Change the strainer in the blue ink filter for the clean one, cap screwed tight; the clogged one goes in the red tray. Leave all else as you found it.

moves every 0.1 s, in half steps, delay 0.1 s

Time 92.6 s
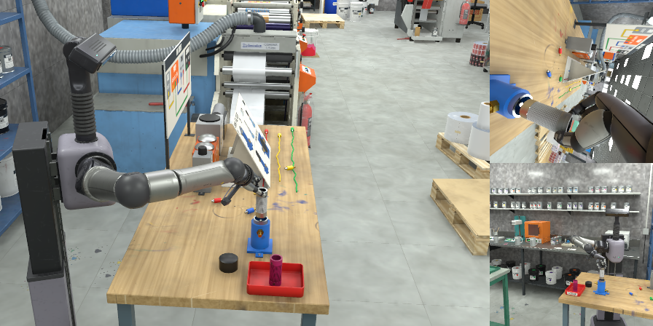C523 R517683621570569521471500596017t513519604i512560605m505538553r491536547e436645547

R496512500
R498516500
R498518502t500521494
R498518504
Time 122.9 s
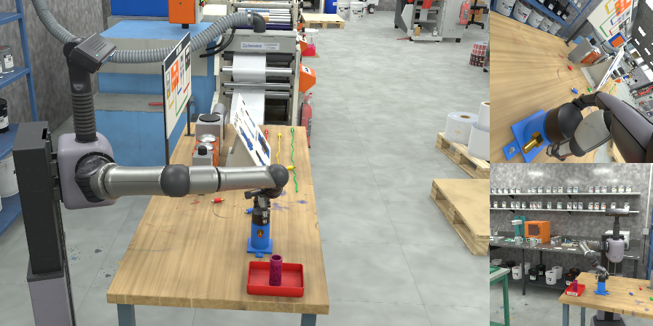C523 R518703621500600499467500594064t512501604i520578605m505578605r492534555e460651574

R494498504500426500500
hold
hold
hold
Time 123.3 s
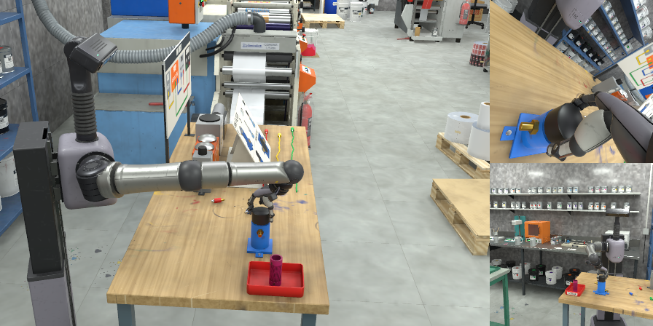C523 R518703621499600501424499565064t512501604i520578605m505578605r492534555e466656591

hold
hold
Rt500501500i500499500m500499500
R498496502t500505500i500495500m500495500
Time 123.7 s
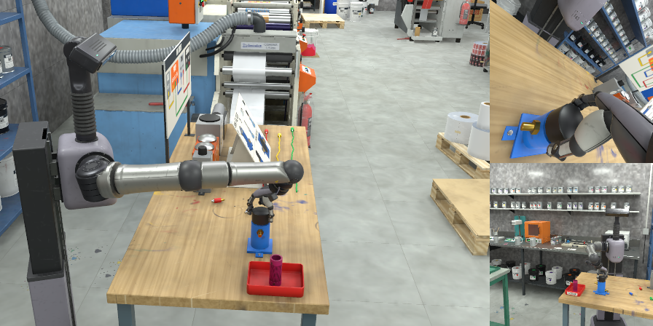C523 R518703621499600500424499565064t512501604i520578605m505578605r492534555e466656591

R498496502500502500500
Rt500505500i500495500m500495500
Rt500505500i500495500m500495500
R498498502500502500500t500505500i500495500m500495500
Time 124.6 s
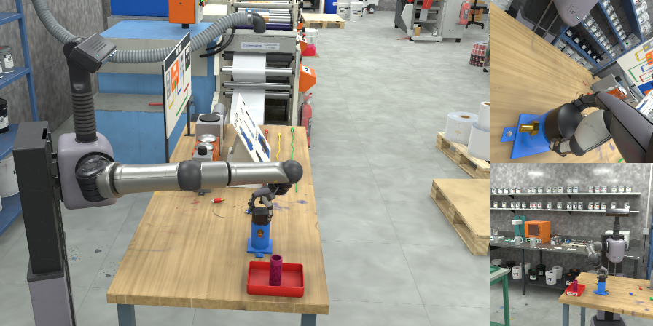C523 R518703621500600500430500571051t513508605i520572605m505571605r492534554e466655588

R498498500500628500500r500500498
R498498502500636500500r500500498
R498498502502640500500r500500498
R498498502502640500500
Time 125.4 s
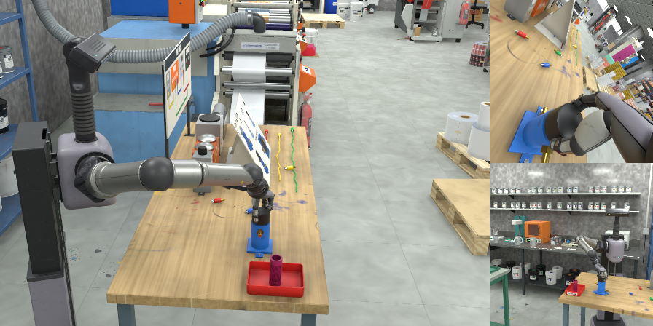C523 R518703621499600498558502582050t512507604i520571605m506570605r492535549e448638561

R498498506502610500500e470352678
R498498502502610500500e466374722
R498496502500612500500t507522498i499491500m500491499r500501499
R498498502498618500500
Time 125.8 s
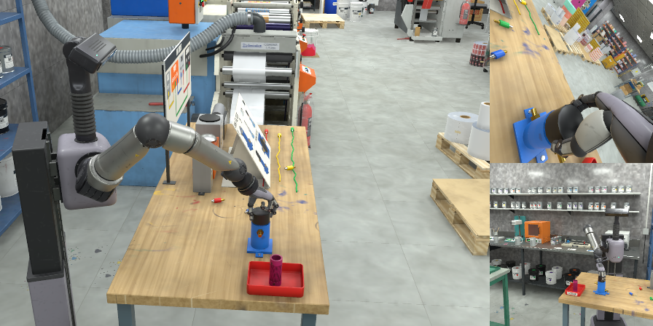C523 R518703621499600500595501532050t509507604i520570605m505570605r492536547e443615584

R500498504498628498500e474498698
R500498504498634498500i499488499
R500498506498640498500
R500500506498640500500
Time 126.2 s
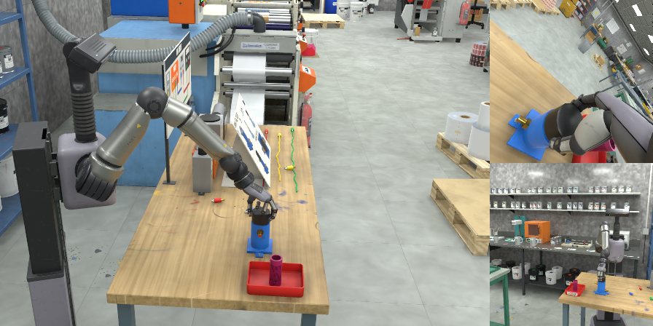C523 R518703620499600501593501464050t513508605i520571606m505571605r492537547e439611617

R500500508498640502500e540566566
R500500508500640502500t502522497i498491499e558572532
R500500508500640502500e570582510
R500500506500640502500e576594498
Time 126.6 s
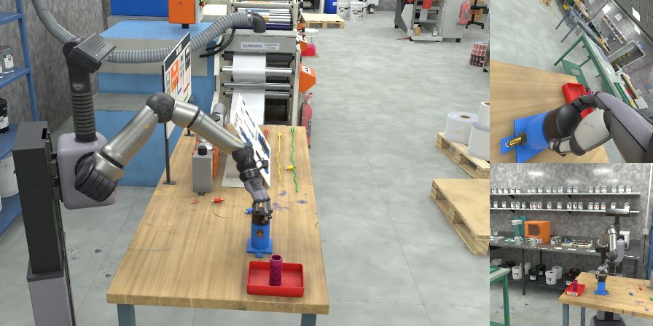C523 R518703620500600500540500408050t513507605i520570605m505570605r492537547e444620629

R498500506500640502500
R498500504500640502500
R498500504500640502500
R498500504500612502500
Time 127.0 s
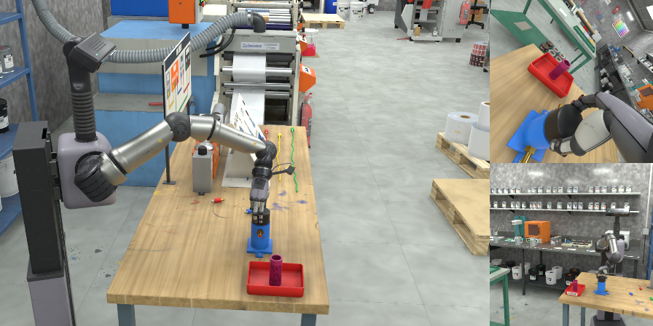C523 R518703621501600500463500407050t511507605i519570605m505570606r492537547e456636628

R498500504500570502500
hold
hold
hold
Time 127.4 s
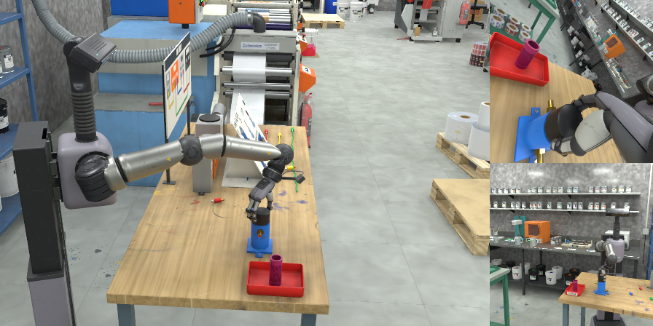C523 R518703621500600499423500436050t511508605i519571605m505571606r492537547e463650623

hold
Rt504515499i500492500m500493499
Rt501504500i500498500m500498500
R498498502502498502500t500499500i500501500m500501500
R498498502502490502500t500498500i500502500m500502500
R498500504502454502500t500497500i500503500m500503500
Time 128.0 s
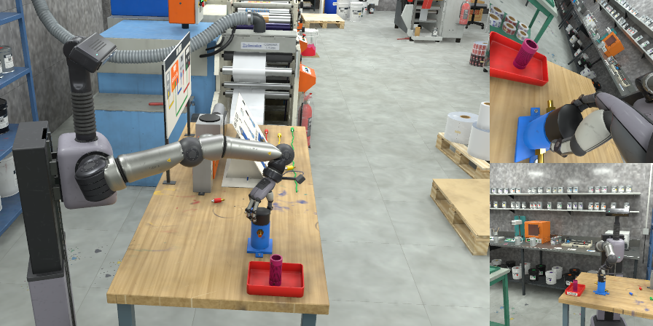C523 R518703621500600499423500437053t511506605i519573605m504572606r492537547e463651622

R496500506502414500500t501496500i500504500m500504500
R494498506502380500500t501495500i500504500m501505500r500499504
R494496506500364500500t501496500
R494496504500358500500t501498500m501502500r500499504
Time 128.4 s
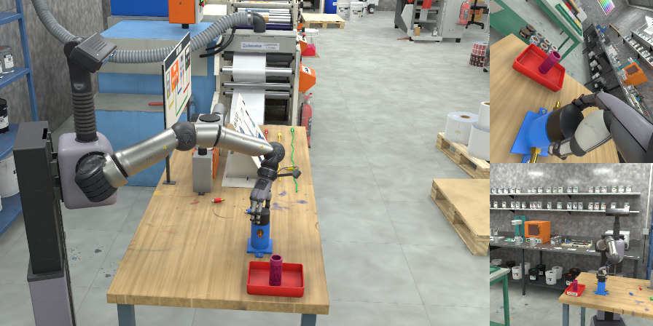C523 R518703621501600500459501409062t511502605i519577605m505577606r492536548e458640627

R496498502498356500500r500499504e424400506
R496498502498356500500m500499500r500499504
R496498504500358500500r500499504
R496498504500358500500
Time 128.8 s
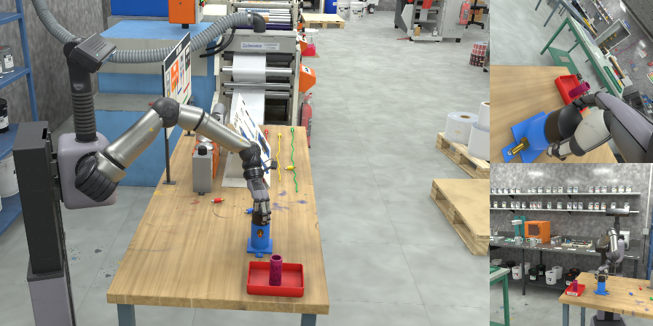C523 R518703621500600500537500407064t512501605i519577605m505578606r492535553e446623630

R496500504500358500500
R496500504500358500500
R496500504502358500500
R496498504502364500500
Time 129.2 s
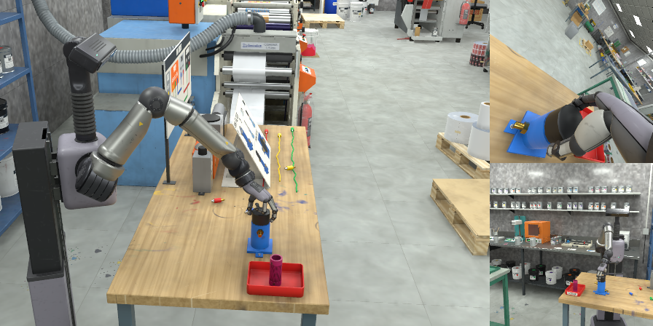C523 R518703621499600499593500463064t512501605i519577605m505578606r492534555e439613621

R498498502502372500500
R500498500502380498500e534568252
R502498500502384498500e534620258
R502498498502386498500
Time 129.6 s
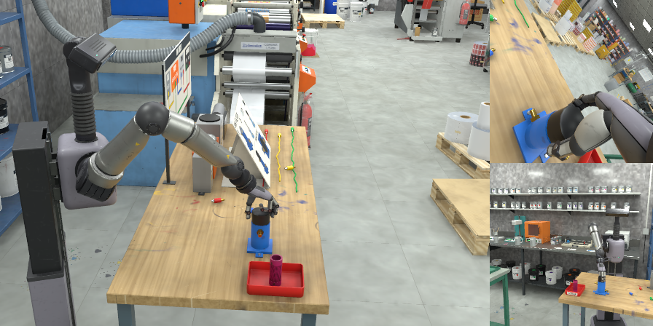C523 R517703622499600499594501534064t512501605i519577605m505578606r492534555e443614589

R502496494502382500500
R502496490502378500500
R502496490502370500500
R500498494502364500500
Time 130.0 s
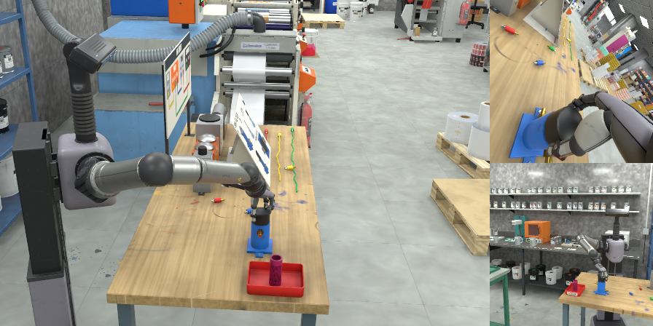C523 R518703622499600498553502585064t512501605i519577605m505578606r492534555e448638562

R498498500504358500500
R498498502504356500500
R498500504504356500500
R496500504502358500500
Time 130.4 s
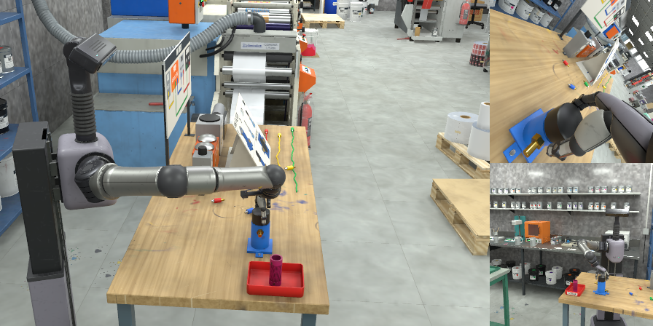C523 R518703621500600499477501597064t512501605i519577605m505578606r492534555e457649569

R494498506502392500500
R494498504500436500500
hold
hold
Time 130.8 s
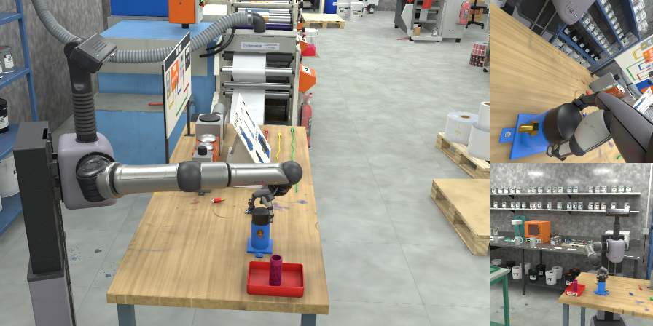C523 R518703622500600501428499570064t512501605i519577605m505578606r492534555e466655588

hold
hold
R498498504
hold
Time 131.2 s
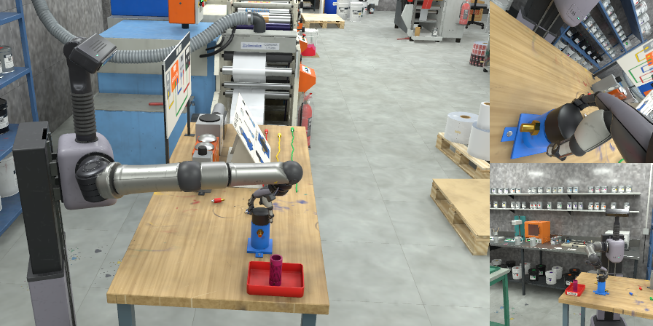C523 R518703621500600500427499569064t512501605i519577605m505578606r492534555e466655589

hold
R498498502
hold
hold
R498498502
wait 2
Rt500504500i501495500m500496500
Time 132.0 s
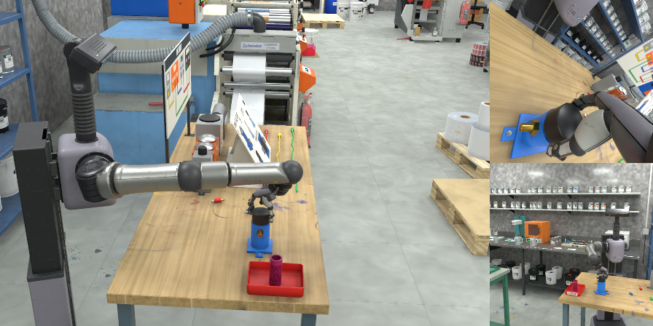C523 R518703621500600500427500569064t512501605i519577605m505578606r492534555e466655590

R496500500
Rt500504500m500495500
R496498498t500504500i500495500m500495500
R496498500500502500500t500504500i500495500m500495500
R498498500t500504500i499500500m500500499
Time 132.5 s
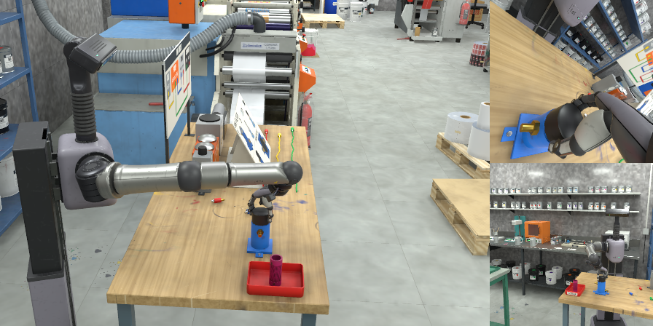C523 R518703621500600500427500569055t512505605i520573605m505573606r492534555e466655589

R498498500t501503500i500499500m500498499
R498498500500504500500t501509500i499495500m500495499r500500499
R498498502500518500500t501515499i499490500m500491499r500500497
R498496502500536500500t501516499m500490499
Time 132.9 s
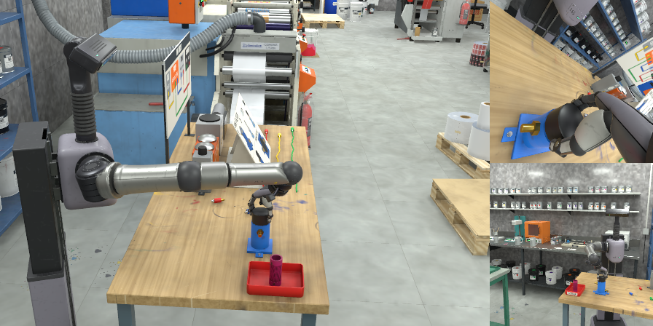C523 R518703621500600500428499570053t512507605i520573605m505572605r492534555e466655589

R498498500498572500500t501518498i499490499
R498498500498606500500m500490498r500500498e452470382
R498498500500630500500t502517498r500500498
R498496500502642498500r500500498
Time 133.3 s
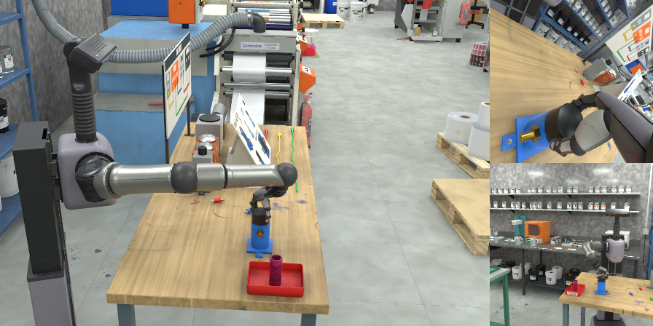C523 R518704621500600499454501589051t512508605i520572605m505571605r492534552e462652578

R498496500502644498500
R498498502502644498500r500500498
R496498504504636498500e444420474
R496498506504628498500
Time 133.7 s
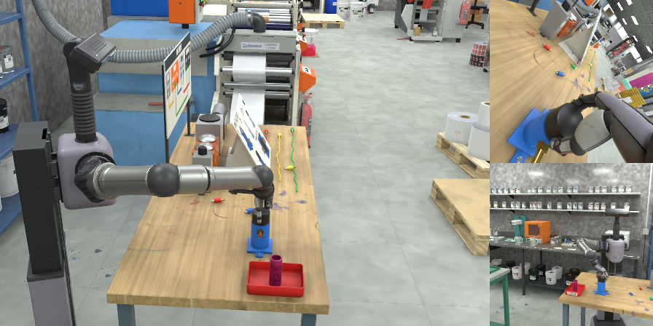C523 R518704621499600498531502595051t513508605i520572605m506571605r492534550e451644562

R496498506504620500500t501517498m499491499r500501498
R496498506502614500500
R496498502500610500500e468356708
R498498500500614500500
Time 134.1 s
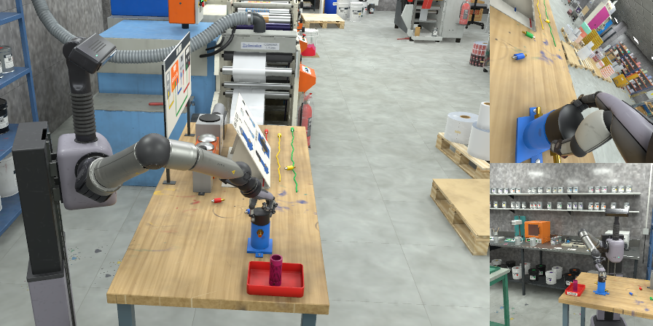C523 R518704621499600500585501552051t510507604i520570605m504570605r492535548e445624571

R498496500500618500500t506518499r500501499
R498496500498626500500e468482718
R498498502498634498500
R498498504498640498500e496536636
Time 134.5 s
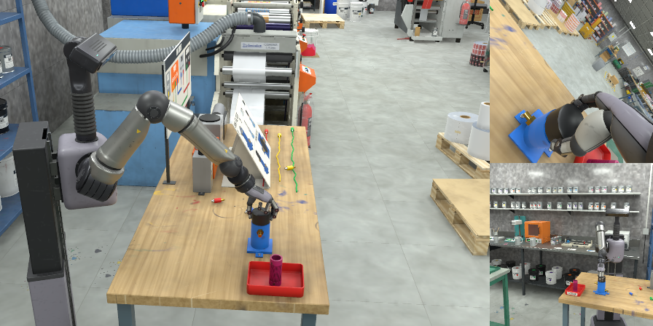C523 R518704621499600501599501490051t512507605i520571605m504571605r492536547e440610609

R498498504498644500500
R498500506498644500500t501518498e536562564
R498500506498644502500e554572538
R498500506498636502500
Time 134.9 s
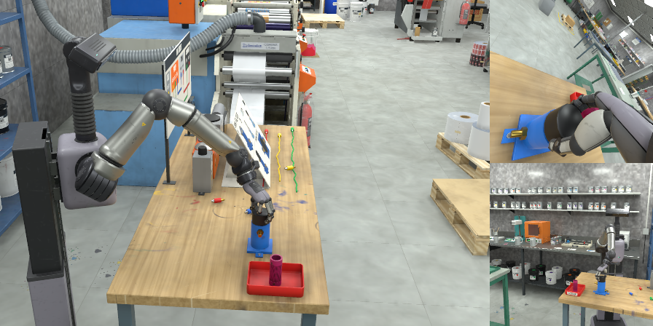C523 R518704620500600501563500422051t513506605i520570605m504570605r492536546e441617627

R496500504500622502500
R496500504500606502500
R496498504500590502500
R496498504500578502500t507518499
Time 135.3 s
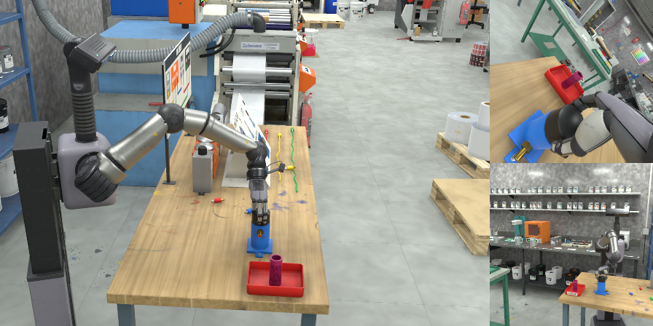C523 R518704621500600500497500400051t509507604i520570605m505570605r492536546e450629630

R496498504500568502500
R496498504500550500500t511518499
R496498504500530500500
Rt513518498
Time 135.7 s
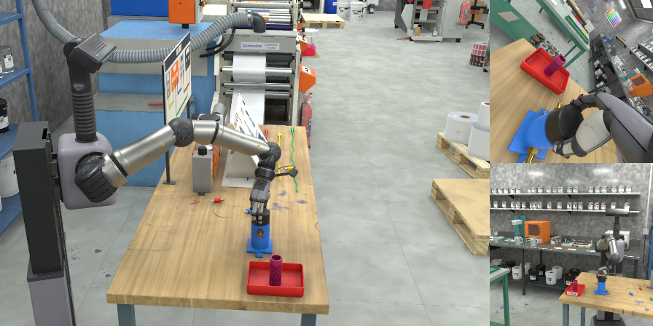C523 R518704621500600500458500409050t506508604i521570605m505571605r492536546e457638628

Rt515518498m499490498
hold
Rt517517498i497491499
R496498502500508500500t517522497i496489499m499487498r500500501
R498498502500528500500t518532493i496484498m499483496
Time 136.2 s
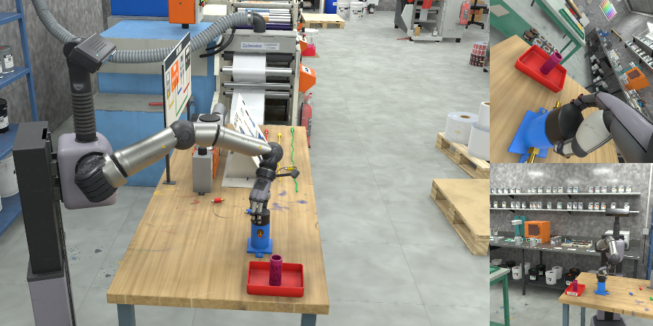C523 R518704621500600500454499411050t506508604i522570605m506571605r492536546e457639628

R498498502500546500500t518533493i496483498m498482496
R498498502502542500500t518535491i496480497m498480495
R496498502502528500500t522535491m498479495
Rt525535490
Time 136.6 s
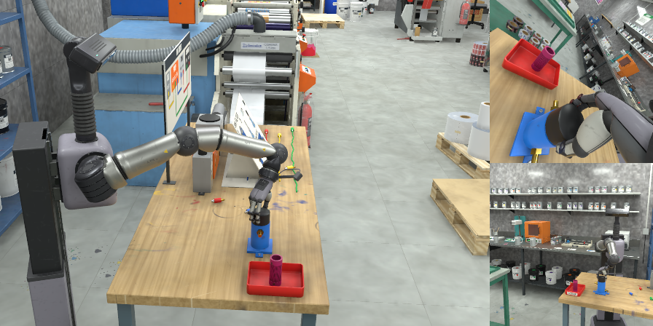C523 R518704621500600500440500420048t502510603i523569605m505571605r492536547e460644627

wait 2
Rt518526496i495485498m499486497
Rt506507501i498496500m499496500
Rt500499500i500501500m500501500
Rt501498500i500502500m500502500
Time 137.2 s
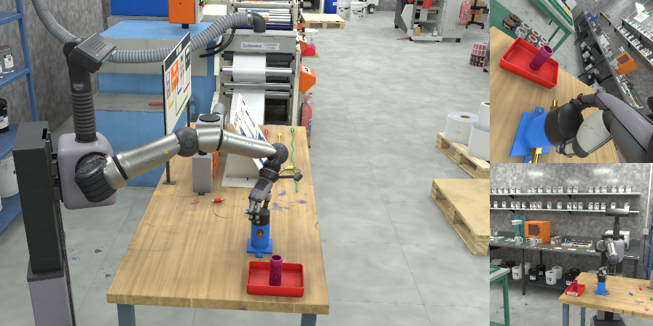C523 R518704621500600500439499421048t502510603i523570605m506571606r492536547e460644626

R498498502t501497500i500503500m500503500
R498498502500504500500t502495500i500504500m500504500
Rt507486500i499513500m500512500r500499504
Rt508482499i497514499m500515499
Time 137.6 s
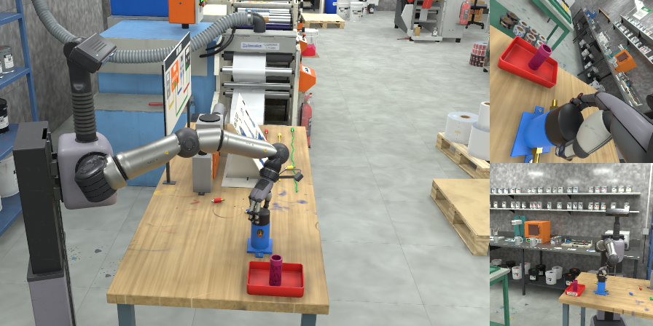C523 R518704621500600500437500422055t502506603i524574605m506575606r492536547e460645626

Rt508486499i497510499r500499504
Ri497506499r500499504
Rt503498500r500499504
hold
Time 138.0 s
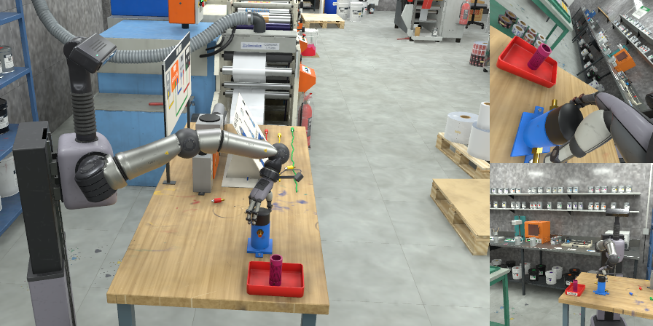C523 R518704621500600500436500423080t511490603i521588605m506589605r492535552e461645626

hold
Rt501501500
hold
hold
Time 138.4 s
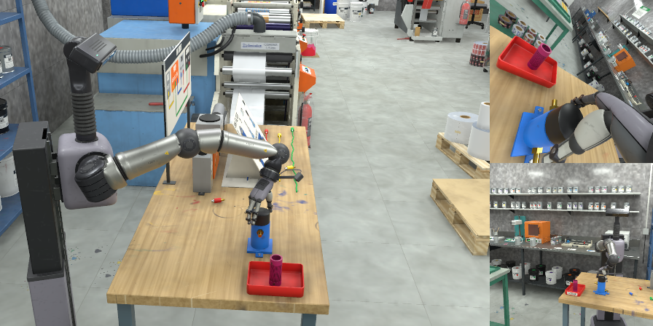C523 R518704621500600500436500423080t512490603i520590604m506589605r492534555e461645626

hold
hold
R498496500
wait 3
R496492502500498500500
R496478502500486500500
R496460502500474500500
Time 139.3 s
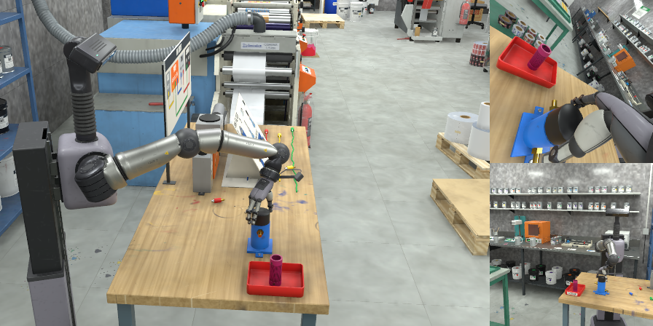C523 R518703621500600500436500423080t513490603i520590604m506589605r492534555e461645626

R488446500500466500500
R478438498500462500500e456418508
R462434496500460500500e440402508
R448432492500458500500e426394506
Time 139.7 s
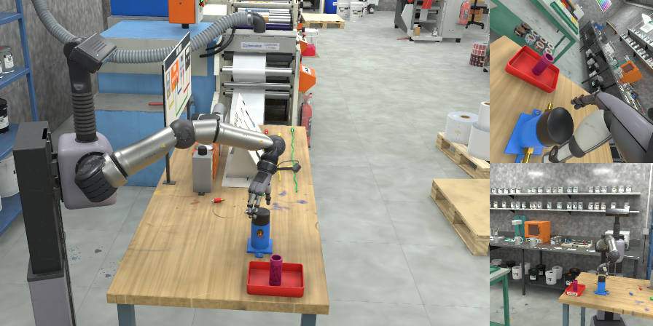C523 R517696621499600500450500414080t513490603i520590604m506589605r492534555e456636627

R438432492500456500500e414398506
R434432490500456500500e412402490
R434432490498456500500e412410478
R440436492500460500500e418422472
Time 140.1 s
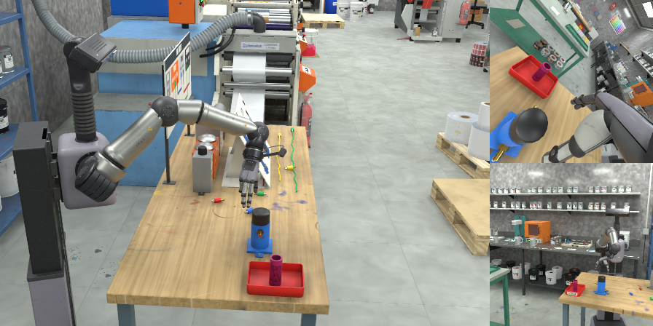C523 R508686620500600500472500404080t513490603i520590604m506589605r492534555e444620628

R458456494500472500500
R476476498
hold
hold
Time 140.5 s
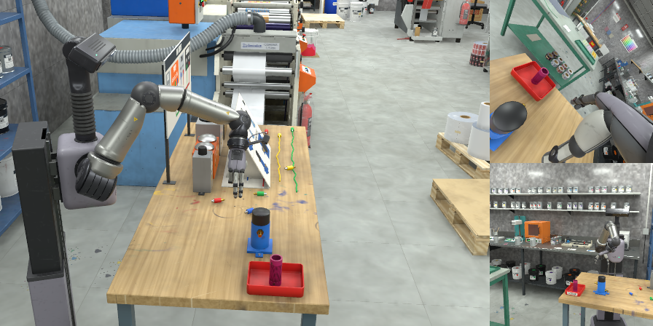C523 R500678618500600500490500401080t513490603i520590604m506589605r492534555e433610625

hold
hold
hold
hold
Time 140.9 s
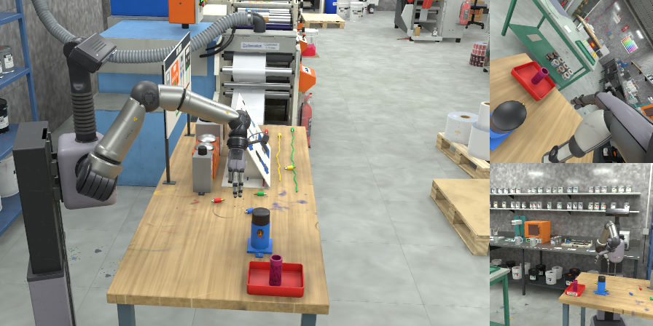C523 R500677618500600500490500400080t513490603i520590604m506589605r492534555e433609624

R500498500
hold
hold
hold
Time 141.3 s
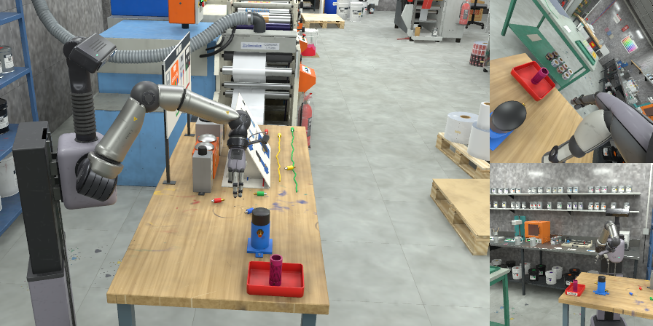C523 R501677618500600500490500401080t513490603i520590604m506589605r492534555e433609624

hold
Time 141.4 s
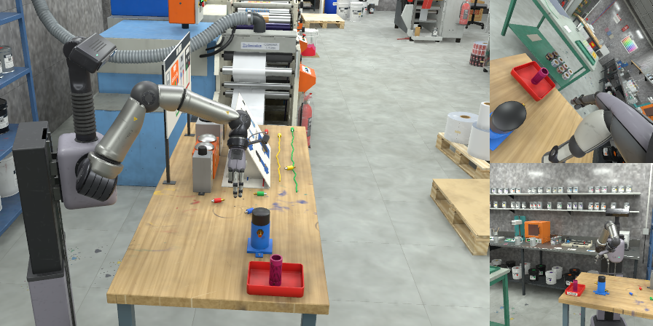C523 R501677618500600500490500401080t513490603i520590604m506589605r492534555e433609624

hold
hold
hold
hold
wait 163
done
